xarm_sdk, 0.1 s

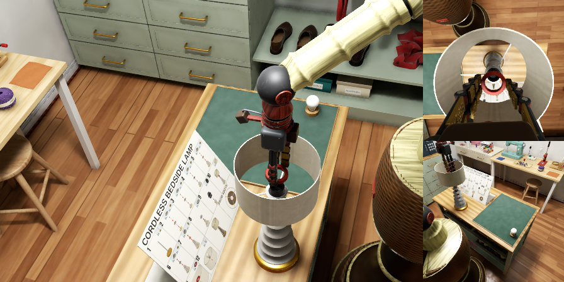R 478 243 413, 0 0 -100, 12 99 0, 53. Base. Camera 385 994 1383, 21 -63 -75, -97 -21 -9
arm.set_servo_cartesian([478.4, 242.5, 413.2, -180.0, -0.3, 173.2])
arm.set_gripper_position(341)
base.move(0.0, 0.0, 0.0)

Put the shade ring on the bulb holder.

arm.set_servo_cartesian([479.2, 242.4, 406.5, -180.0, -0.3, 173.2])
arm.set_gripper_position(324)
